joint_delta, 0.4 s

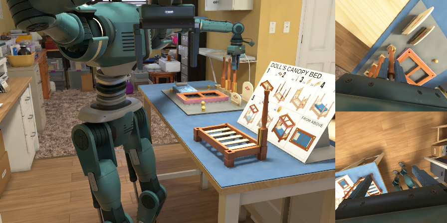R joints 115 60 -95 92 -76 107 -101, 456 -346 361, 0 0 -100, -72 -70 0, 110. L joints 83 102 -89 70 93 -85 -46, 247 713 179, 0 0 -100, -24 -97 0, 16. Torso joints 491. Base. Camera 811 -925 462, -50 81 -30, 85 52 -1

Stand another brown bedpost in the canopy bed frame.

L507502554504478443504484
